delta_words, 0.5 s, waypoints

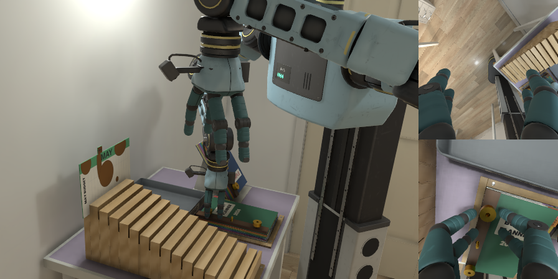R 49 602 1085, 0 100 0, 8 0 100, 33, tips 18 -25 131, 19 24 131, -19 24 131, -19 -24 131. L 21 220 620, 0 100 0, -40 0 92, 112, tips 19 66 131, 19 -66 131, -19 -66 131, -19 66 131. Base. Camera 663, 2 33 94, 100 -6 0

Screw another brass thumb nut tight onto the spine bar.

R right 0 cw 2 close 15t500508500i500492500m500492500r500508500 L right 0 tipaway 0 B500500500
